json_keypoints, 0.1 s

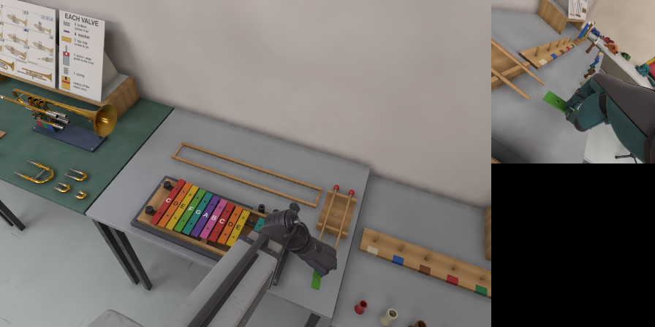R 578 8 71, 7 0 -100, 42 -90 3, 4, tips 16 40 120, 23 55 121, 7 63 123, -8 29 64, -18 31 57. Base. Camera 130 -120 1000, 48 44 -76, 68 -73 1
{"arm": {"points": [570.4, 7.9, 190.4, 573.2, 18.8, 70.3, 583.4, -2.8, 71.0], "thumb": [15.6, 39.7, 119.9], "index": [22.8, 54.7, 121.1], "middle": [6.8, 62.6, 122.8], "ring": [-8.1, 28.8, 63.9], "little": [-17.6, 30.9, 56.6]}, "base": [0.0, 0.0, 0.000]}

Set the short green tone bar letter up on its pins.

{"arm": {"points": [588.8, 37.2, 205.9, 590.2, 47.0, 85.9, 603.1, 31.4, 86.5], "thumb": [16.4, 45.9, 117.6], "index": [22.9, 55.1, 121.6], "middle": [6.3, 56.5, 120.4], "ring": [-7.7, 29.1, 63.3], "little": [-16.9, 30.9, 56.8]}, "base": [-0.1, -0.2, 0.000]}
